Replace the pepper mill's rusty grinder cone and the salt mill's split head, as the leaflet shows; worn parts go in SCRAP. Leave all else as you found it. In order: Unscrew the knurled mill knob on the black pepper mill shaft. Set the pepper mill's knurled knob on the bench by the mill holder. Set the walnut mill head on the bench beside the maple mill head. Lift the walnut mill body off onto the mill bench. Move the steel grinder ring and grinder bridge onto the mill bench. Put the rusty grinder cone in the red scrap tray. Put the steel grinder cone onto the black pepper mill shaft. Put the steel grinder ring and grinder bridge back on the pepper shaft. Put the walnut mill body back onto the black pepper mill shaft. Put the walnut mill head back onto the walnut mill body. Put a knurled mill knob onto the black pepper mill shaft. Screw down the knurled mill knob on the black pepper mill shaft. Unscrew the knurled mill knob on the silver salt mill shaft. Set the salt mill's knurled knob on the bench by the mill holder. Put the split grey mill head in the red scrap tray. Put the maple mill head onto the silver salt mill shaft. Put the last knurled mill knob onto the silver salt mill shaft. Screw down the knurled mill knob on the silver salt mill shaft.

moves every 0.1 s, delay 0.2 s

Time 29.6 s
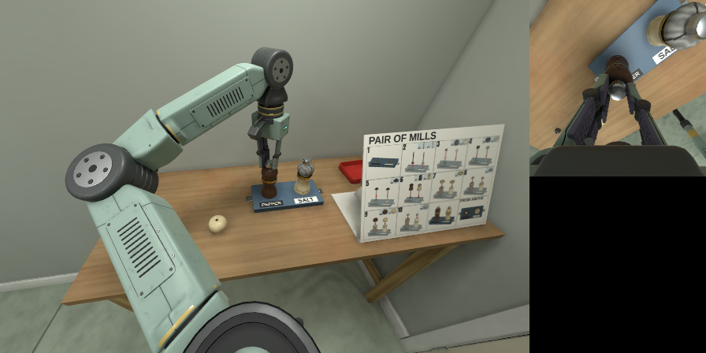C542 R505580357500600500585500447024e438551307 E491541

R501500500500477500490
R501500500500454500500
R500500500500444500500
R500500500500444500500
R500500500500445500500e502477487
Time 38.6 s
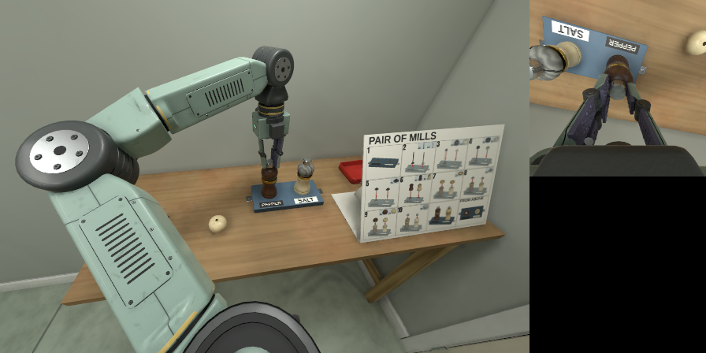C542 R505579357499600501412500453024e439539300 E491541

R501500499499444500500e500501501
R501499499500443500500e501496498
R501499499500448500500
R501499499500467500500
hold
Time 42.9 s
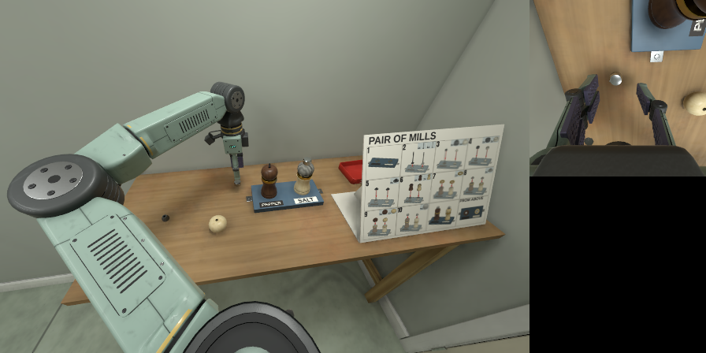C542 R477599372500600500510500400055e429550296 E491541

R530465485499507500500
R535473482499507500500
R538481480500507500500
R538493480500507500500e509495507
R534506483499506500500
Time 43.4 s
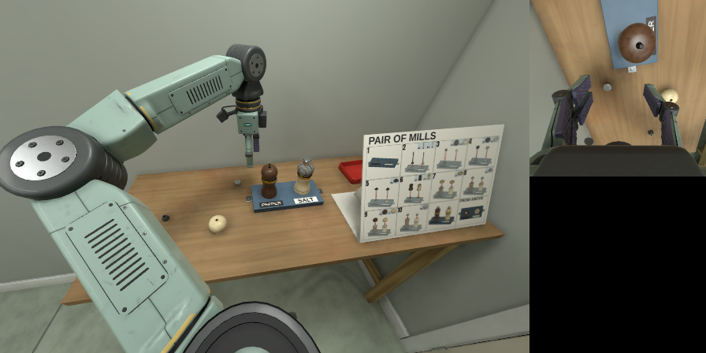C542 R493578364500600501495500400075e436539297 E491541

R522519490499504499500
R510527495500503499500
R502525498
R500518499
R500509500
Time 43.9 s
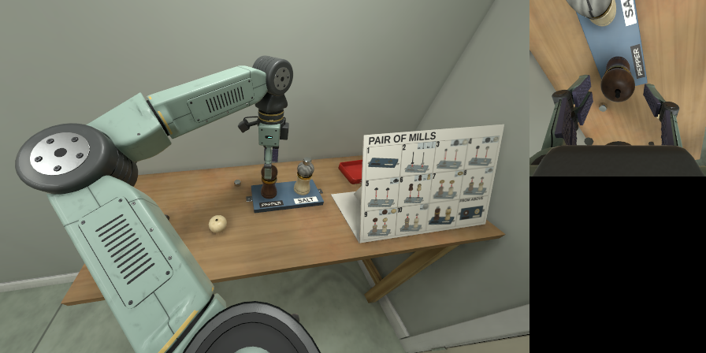C542 R505584358500600501487501401075e438540300 E491541

R500503500
hold
R500500500500500500465
hold
hold
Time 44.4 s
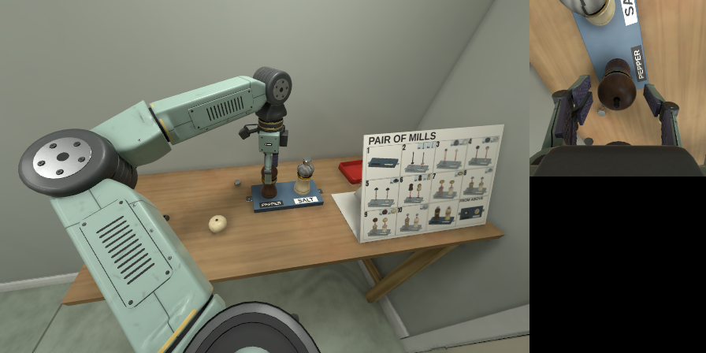C542 R505589357500600501487501401075e437542300 E491541

hold
hold
hold
hold
hold
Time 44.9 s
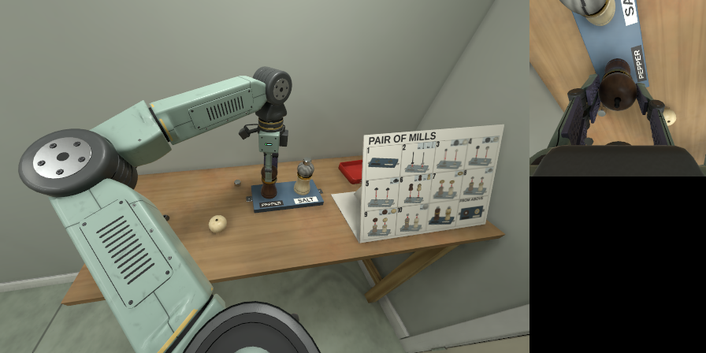C542 R505589357500600501486501401051e437542300 E491541

hold
hold
R500489500
R500477500
R500465500
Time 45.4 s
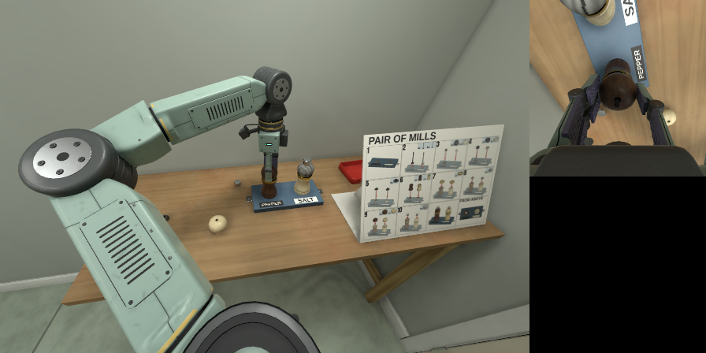C542 R505588357500600500487500401050e437542300 E491541

R500462500
R500474500
R500492500
hold
hold
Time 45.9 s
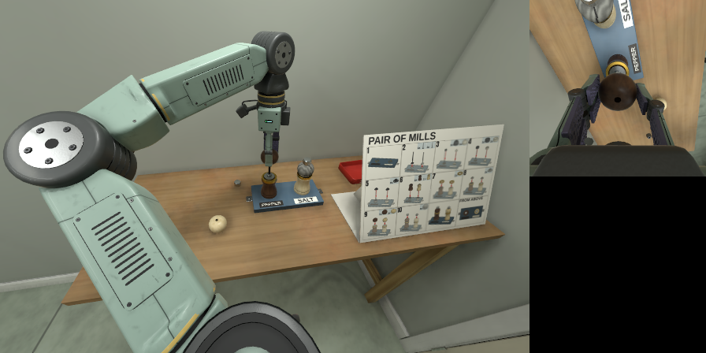C542 R505573357500600501486501401050e440535299 E491541

R493494499500499500500e497502498
R484491498500498500500
R470502496499496500500
R461516495499495500500
R457527495500495500500
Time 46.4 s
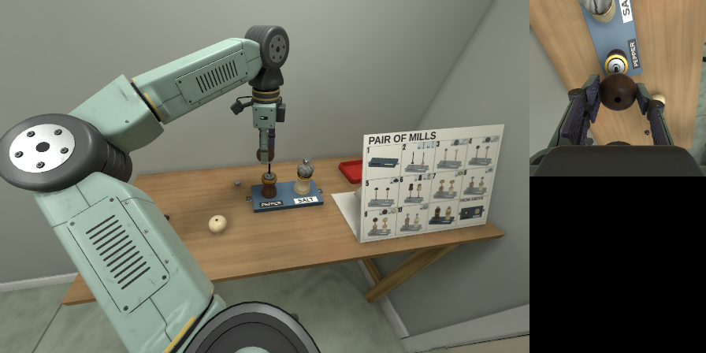C542 R502571357500600501488501401050e439535297 E491541

R459531495500495500500
R460535495500494500500
R462537495500494501500
R464539496500494501500e480524481
R467540496500495500500
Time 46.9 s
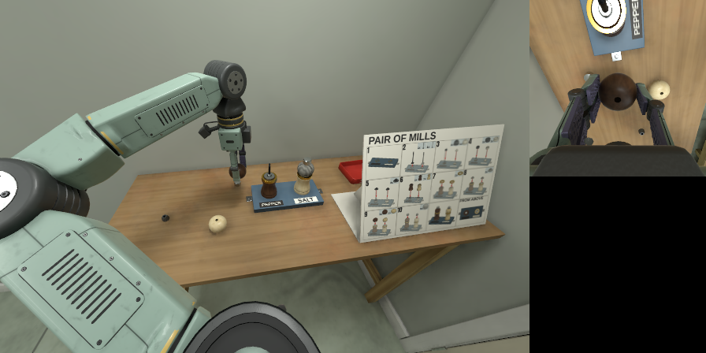C542 R479587354500600500499500400050e426543285 E491541

R473540497500495500500
R479538497500495500500
R488530498
R494523499500498501500
R498516500
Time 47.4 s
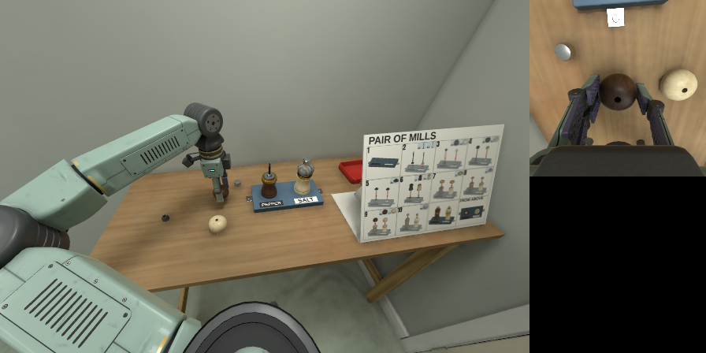C542 R464608352500600500508500400050e417555276 E491541

R500510500500500500525
R501505500
hold
hold
hold
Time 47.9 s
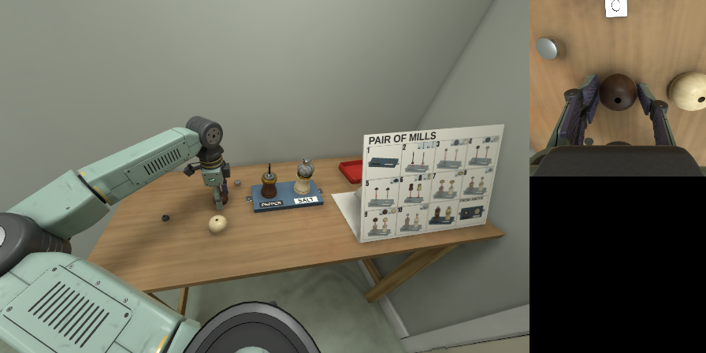C542 R463614352500600500509500400061e416559276 E491541

hold
hold
hold
R500487500
R501472500
R507460501501501497500
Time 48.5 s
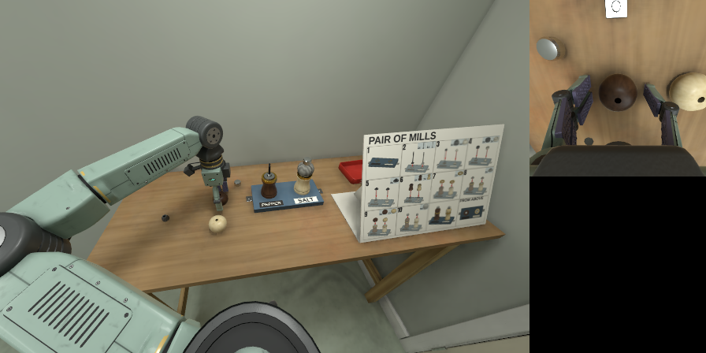C542 R463614352500600500509500400075e416559276 E491541

R515458502501502495500
R525460503500502494500
R533465504500502494500e510491516
R541471506500502493500
R544478506500502493500
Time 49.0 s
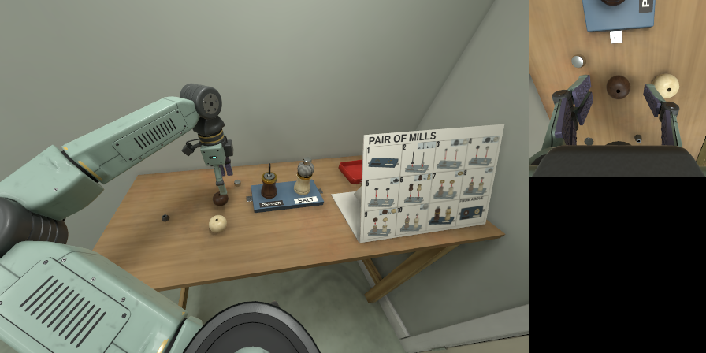C542 R471593353507600501507500400075e419551277 E491541

R547485506500502493500
R548492506500502494500
R545502506500502494500
R540512505500501494500e508510520
R527521503500501495500
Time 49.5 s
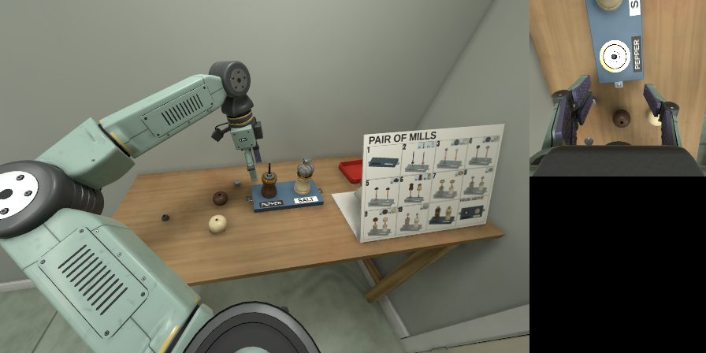C542 R496584356518598501503500400075e426547289 E491541

R512526501501501497500
R503523500501500498500
R500517500
R499509501
R499504500
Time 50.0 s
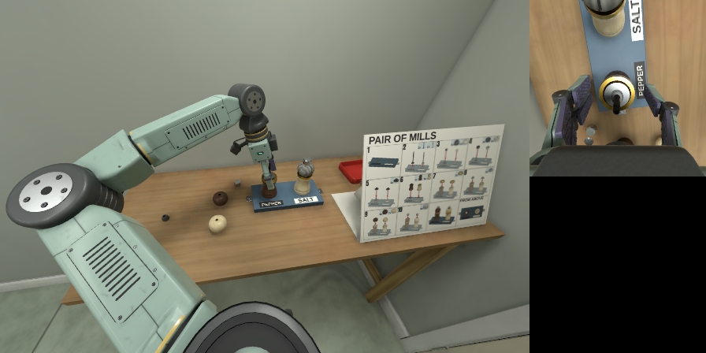C542 R505594357524597500501500400075e427553295 E491541

hold
R500500500500500500460
hold
hold
hold
hold
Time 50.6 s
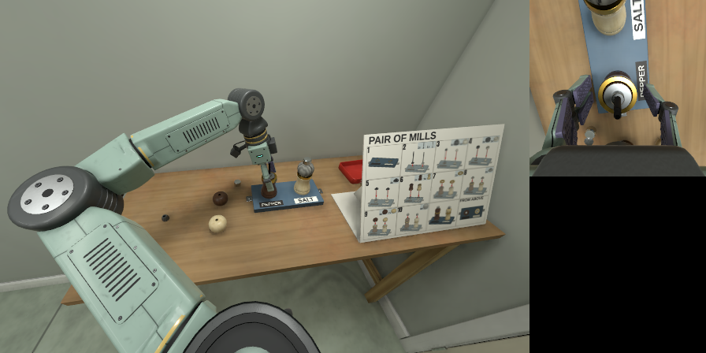C542 R505597358525597501502500400071e427554295 E491541

hold
hold
hold
hold
hold
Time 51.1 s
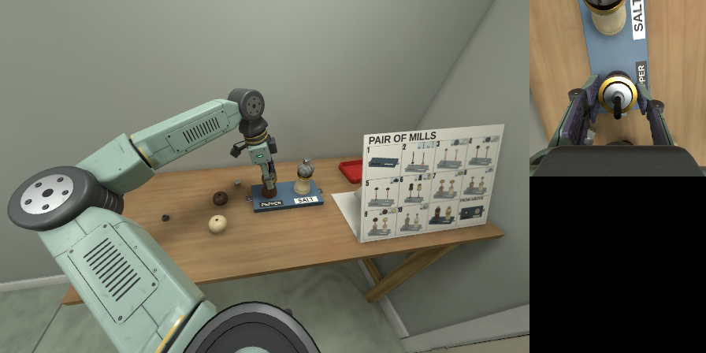C542 R505597358525597501502500400050e427554295 E491541

R500485500
R500468500
R500455499
R500448499e511479502
R500448500
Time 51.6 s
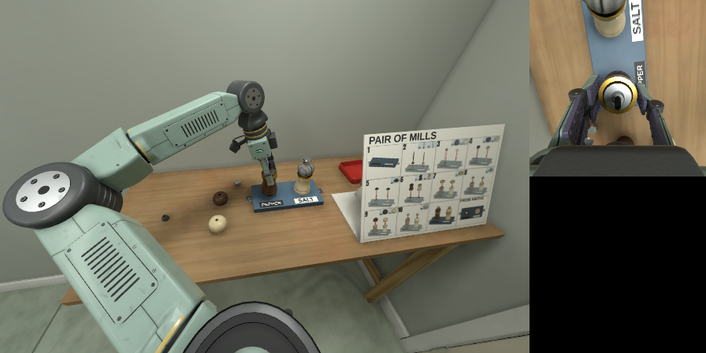C542 R505590358525597501502500400049e428551295 E491541

R501451499500501500500
R501457494500503500500
R502466486500506500500
R503485474500507500500
R504503463499508500500
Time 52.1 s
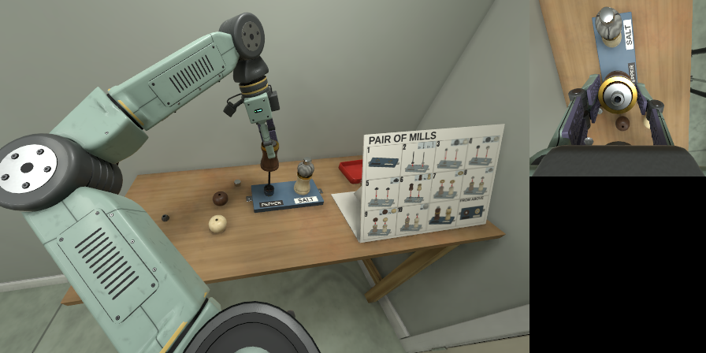C542 R505564356525597500500501400049e434540295 E491541

R504519460499508500500e482514486
R504529460499508500500e480520487
R504537463499509500500
R503540467499509500500
R503544470499509499500
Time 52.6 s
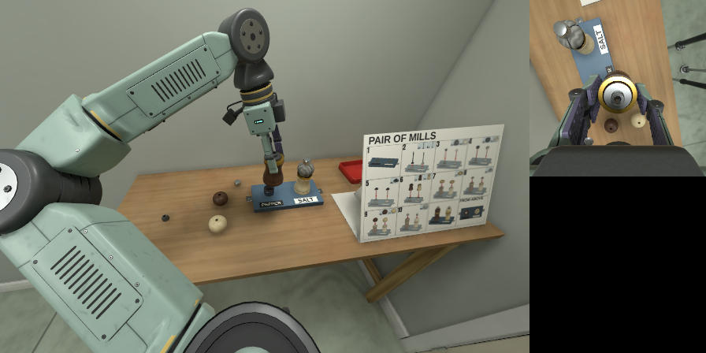C542 R507567338524597497486501401049e427543288 E491541

R502544474499509499500
R502543480500509500500e489528497
R502541487500507500500
R501531494500505500500
R500521498500503500500
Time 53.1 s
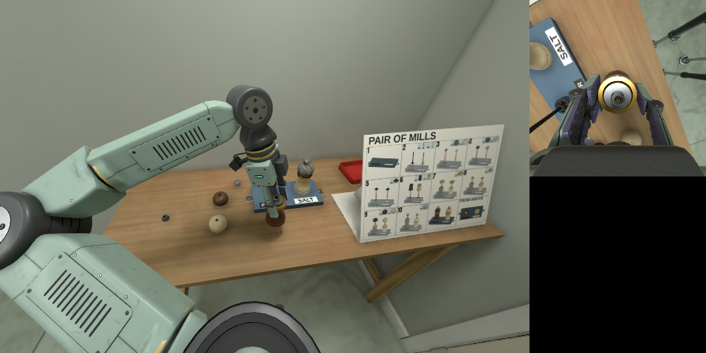C542 R509590323524597493469500405049e420556284 E491541

R499514499
R499510500500500500526
R500505500
hold
hold
